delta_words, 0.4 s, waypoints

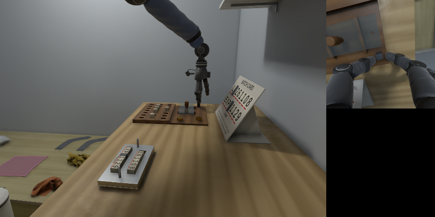R 203 269 1128, 0 100 -1, 40 1 92, 71, tips 0 -24 177, 15 20 178, -15 118 160. Base. Camera 1122, 0 27 96, 100 1 0

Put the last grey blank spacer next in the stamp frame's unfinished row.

R right 1 down 12 tipaway 0 open 1t500500500i500500500m500500500 B500500500
